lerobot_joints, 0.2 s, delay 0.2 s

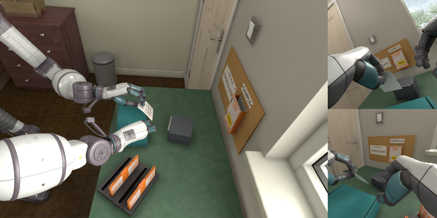R joints 106 50 -116 91 57 5 66, 811 -146 911, 11 63 -77, 92 23 31, 35, tips 21 30 153, 29 86 154, 6 86 155. L joints 42 12 -42 103 -48 -57 72, 798 -5 925, 76 1 -65, -64 -19 -75, 0, tips 22 -56 151, 30 -72 153, 6 -78 153. Torso joints 493. Base. Camera 874 -661 1570, 4 70 -71, 100 1 7
{"right_j1.pos": 106.0, "right_j2.pos": 50.4, "right_j3.pos": -115.5, "right_j4.pos": 90.9, "right_j5.pos": 56.7, "right_j6.pos": 4.9, "right_j7.pos": 65.7, "right_grip.pos": 29, "right_thumb_x.pos": 21.3, "right_thumb_y.pos": 30.4, "right_thumb_z.pos": 153.4, "right_index_x.pos": 29.4, "right_index_y.pos": 85.5, "right_index_z.pos": 154.3, "right_middle_x.pos": 5.7, "right_middle_y.pos": 85.6, "right_middle_z.pos": 154.5, "left_j1.pos": 42.1, "left_j2.pos": 12.5, "left_j3.pos": -42.0, "left_j4.pos": 102.7, "left_j5.pos": -47.6, "left_j6.pos": -57.4, "left_j7.pos": 72.0, "left_grip.pos": 0, "left_thumb_x.pos": 21.9, "left_thumb_y.pos": -56.0, "left_thumb_z.pos": 150.9, "left_index_x.pos": 29.7, "left_index_y.pos": -72.1, "left_index_z.pos": 153.1, "left_middle_x.pos": 5.6, "left_middle_y.pos": -77.5, "left_middle_z.pos": 153.3, "t1.pos": 492.8, "forward.pos": 0.0, "left.pos": 0.0, "turn_left.pos": 0.0}

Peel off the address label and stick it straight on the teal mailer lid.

{"right_j1.pos": 106.0, "right_j2.pos": 50.4, "right_j3.pos": -115.5, "right_j4.pos": 90.9, "right_j5.pos": 56.7, "right_j6.pos": 4.8, "right_j7.pos": 65.7, "right_grip.pos": 29, "right_thumb_x.pos": 21.4, "right_thumb_y.pos": 30.5, "right_thumb_z.pos": 153.4, "right_index_x.pos": 29.4, "right_index_y.pos": 85.5, "right_index_z.pos": 154.3, "right_middle_x.pos": 5.7, "right_middle_y.pos": 85.6, "right_middle_z.pos": 154.5, "left_j1.pos": 40.9, "left_j2.pos": 12.5, "left_j3.pos": -45.3, "left_j4.pos": 104.9, "left_j5.pos": -52.9, "left_j6.pos": -66.0, "left_j7.pos": 79.1, "left_grip.pos": 0, "left_thumb_x.pos": 22.1, "left_thumb_y.pos": -59.7, "left_thumb_z.pos": 149.6, "left_index_x.pos": 29.6, "left_index_y.pos": -69.8, "left_index_z.pos": 152.6, "left_middle_x.pos": 5.6, "left_middle_y.pos": -77.4, "left_middle_z.pos": 153.0, "t1.pos": 492.3, "forward.pos": -0.1, "left.pos": -0.2, "turn_left.pos": 0.0}
